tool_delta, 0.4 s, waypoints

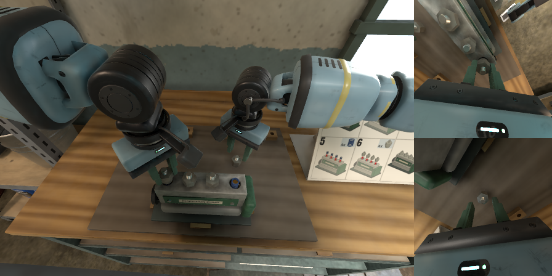R 91 397 301, 0 100 0, -79 0 62, 41. L -88 317 184, 0 100 1, -77 1 -63, 27. Base. Head 3 48. Camera 473, 0 74 67, 100 0 0

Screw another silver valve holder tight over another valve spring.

R500500500 L501501503500500500474
